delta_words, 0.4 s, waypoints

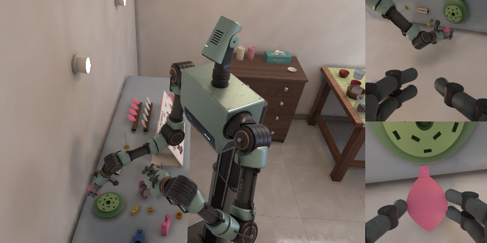R -386 1268 973, -50 87 2, -10 -3 -99, 45, tips 0 -32 145, 12 31 146, -12 31 146. L -91 856 709, -54 55 64, -37 52 -77, 20, tips 0 19 145, 12 -18 147, -12 -18 146. Base. Camera 2192, 3 64 77, 100 -5 0

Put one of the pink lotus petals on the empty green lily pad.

R left 6 down 34 away 3 tipaway 2 ccw 2 tipleft 4 close 15t500504499i500497499m500497500 L right 0 open 1t500499500i500500500m500500500 B500500500
